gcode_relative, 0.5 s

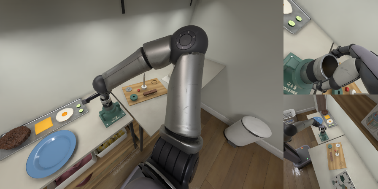R 486 -187 174, -1 1 -100, 95 -32 -1, 67, tips 13 0 104, 20 79 106, 6 79 106, -8 34 55. Base. Head -49 47. Camera 103 -62 587, 45 -51 -73, -75 -66 0

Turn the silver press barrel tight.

G91 G1 X-0.3 Y0.5 Z-0.1 A-0.1 B0.2 C49.0 S66.6
